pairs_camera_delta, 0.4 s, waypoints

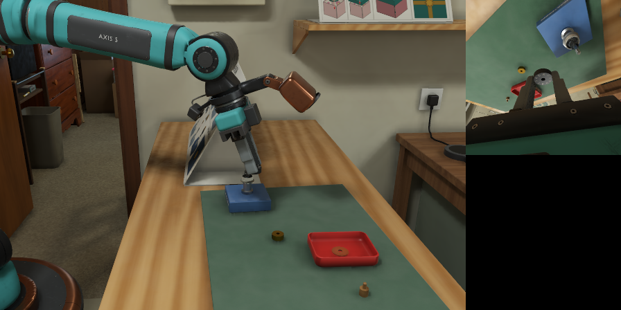R 40 18 870, 35 90 25, 23 -34 91, 30. Base. Camera 450, 0 -94 -35

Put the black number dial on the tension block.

position x=-10 y=-23 z=+62 rotation rx=-0.1 ry=-3.4 rz=-1.2 grip=-5 | base forward=+0 left=+0 turn_left=+0.0
